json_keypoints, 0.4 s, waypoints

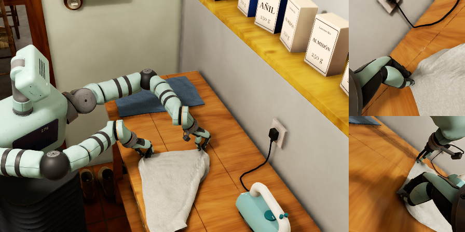R 381 314 873, -11 14 -98, 66 75 3, 0, tips 14 37 102, 17 48 104, 4 48 104. L 534 500 879, 0 -1 -100, -53 -85 1, 0, tips 12 -31 105, 19 -42 105, 1 -42 106. Camera 1198 -520 1924, -50 63 -59, 76 64 4
{"right": {"points": [393.5, 297.7, 991.3, 374.1, 306.9, 872.8, 387.3, 321.8, 873.5], "thumb": [14.2, 36.6, 101.6], "index": [17.4, 48.3, 104.2], "middle": [3.7, 48.4, 103.9]}, "left": {"points": [533.6, 501.3, 998.8, 528.2, 491.9, 878.9, 538.9, 508.8, 878.7], "thumb": [12.0, -31.3, 105.1], "index": [18.6, -41.7, 105.4], "middle": [1.5, -42.0, 106.4]}}

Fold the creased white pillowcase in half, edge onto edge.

{"right": {"points": [391.5, 296.2, 998.1, 374.1, 307.5, 879.5, 387.3, 322.5, 880.6], "thumb": [13.3, 37.7, 101.5], "index": [17.6, 44.3, 103.1], "middle": [3.7, 48.0, 104.5]}, "left": {"points": [531.9, 500.8, 1005.3, 528.6, 491.6, 885.2, 539.3, 508.5, 885.3], "thumb": [14.9, -55.4, 95.0], "index": [15.7, -26.5, 98.6], "middle": [4.0, -32.6, 101.5]}}
